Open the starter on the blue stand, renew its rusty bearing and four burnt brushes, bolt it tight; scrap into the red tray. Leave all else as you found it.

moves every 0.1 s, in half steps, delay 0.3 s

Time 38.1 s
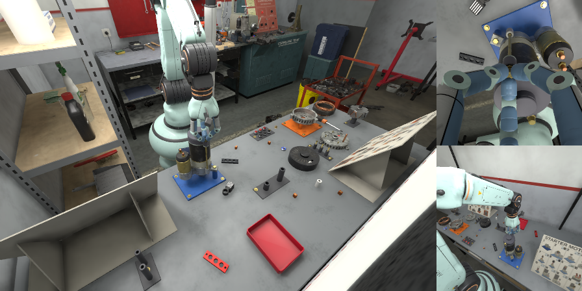C541 R487602379500600500402500522004t500490646i509506646m491505645e456503452

R500502500500388500500t500504498i495495497m505499498
R500502498500390500500
R500502498500390500500t500506497i493494496m507498497
R500502498500388500500
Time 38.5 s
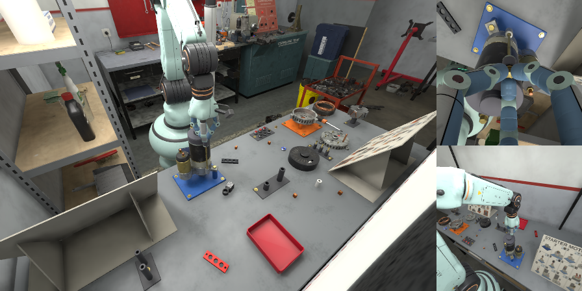C541 R487602379500600500417500444005t500490646i509506646m490505645e456503452

R500502498500390500500t500507497m509498496
R498502500500390500500t500508496i492494495m510497495
R498504500500390500500t500506497i495496497m510499496
R500504498500388502500t500505498i496497498m507499497
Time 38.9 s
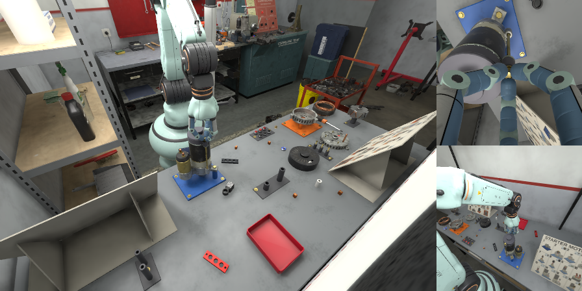C541 R487602379500600499486500401005t500490646i508505646m489505645e456503452

R500504498500390502500
R500504498500390500500
R500504498500390500500
R500504498500388500500
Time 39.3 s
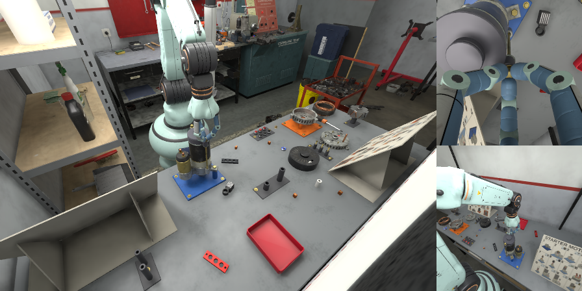C541 R487602379500600500563500422005t500490646i509505646m490505645e456503452

R500504498500388502500
R502504499500388502500
R502504499500390500500
R500502498500390500500t500506497i494495496
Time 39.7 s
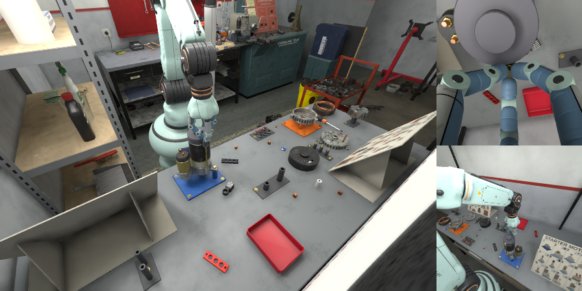C541 R487602379500600500600500493005t500490646i509505646m491505645e456503452

R500502498500390500500t500507496i493494496m508498496
R502504499500390500500t500505497i495496497m506499497
R502504499500398500500t500504498
R502502500500436500500m505498498
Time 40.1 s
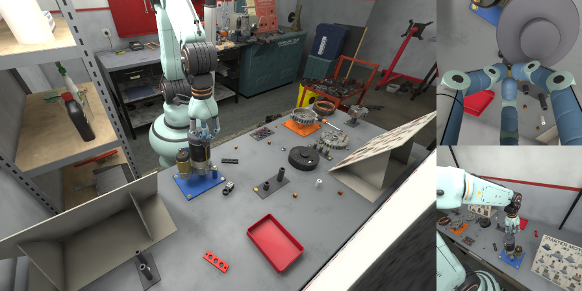C541 R487602379500600500572500569005t500490646i510505646m491506645e456503452

R502502500500474500500
hold
hold
Rt500504498i496497498m504499498
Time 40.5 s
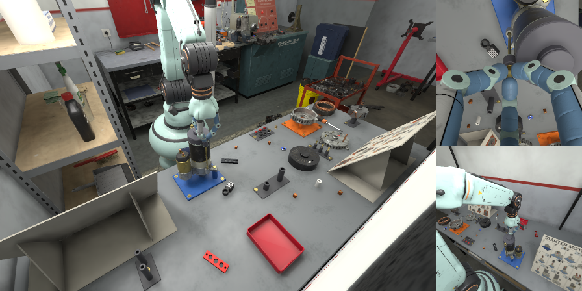C541 R487602379500600500522500598006t500490646i510505646m491506645e456503452

Rt500501499i498499499m501500499
Rt500499500i501501500m499501500
Rt500497500i503502500m497502500
Rt500496500i504502500m496502500
hold
R500502500m499500500
Ri503502501
R500500500500508500500m501500500
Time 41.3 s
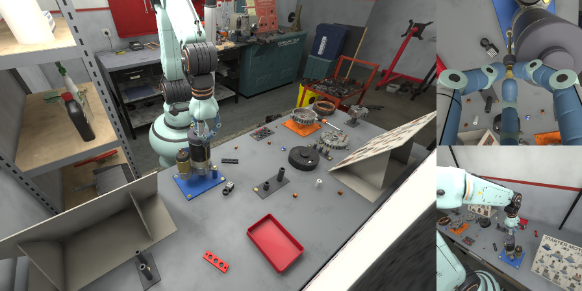C541 R487602379500600500521500598011t500487646i512506646m489507645e456503452

R500500500500548500500
R500500500500592500500
R500498500500612500500i502503502
R500498502500616500500i503504502
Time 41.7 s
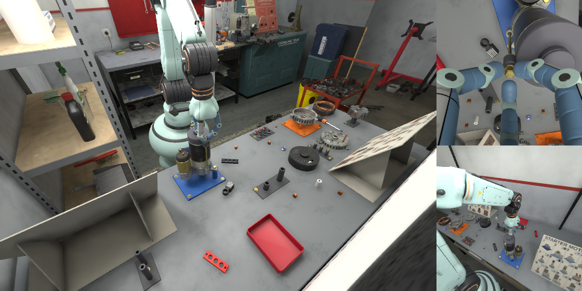C541 R487602379500600500523500597014t500485646i513507645m487507645e456503452

R500498500500616500500t500499500i501502501m499500501
R500498500500616500500
R500498500500616500500i499500500m499500501
R500498500500614500500t500499501m499501501
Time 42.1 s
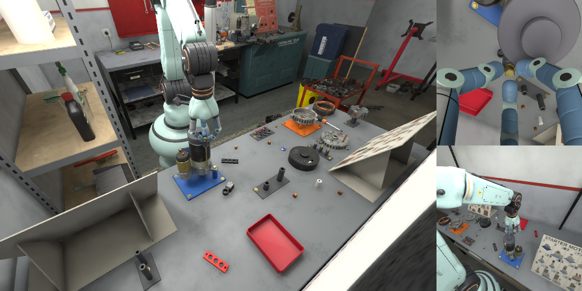C541 R487601379500600500584500554015t500485646i515508647m488508645e456503452

R500500500500614500500
R500500500500616500500m499501500
R500500500500614500500t500499500m499500500
R500500498500616500500
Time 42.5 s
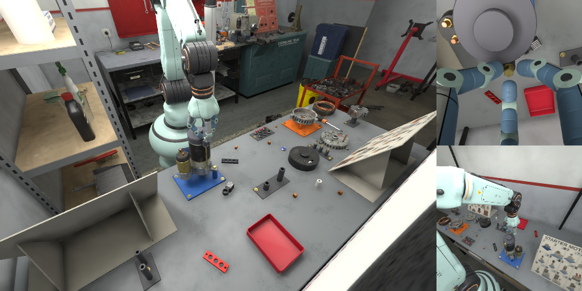C541 R487601379500600500595500470017t500484646i515509647m486508646e456503452

R500500500500614500500
R500500500500616500500
R500500500500616500500
R500500500500614500500
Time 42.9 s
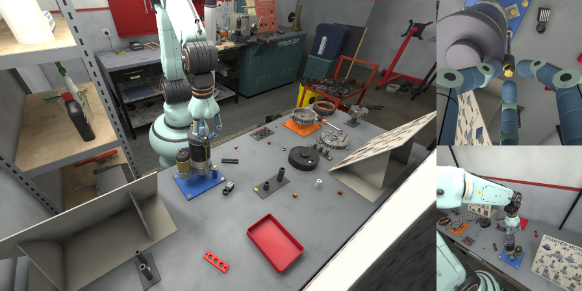C541 R487601379500600500538500408018t500483647i515509647m486509646e456503452

R500500500498614500500
R500500500498616500500
R500500500500614500500
R500500500500614500500
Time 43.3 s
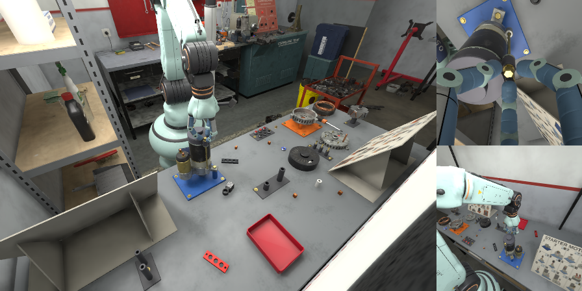C541 R487601379500600500454500411018t500482647i515509647m485508646e456503452

R500502500500616500500
R500504500500616500500
R500504500500616500500
R500504500500606500500
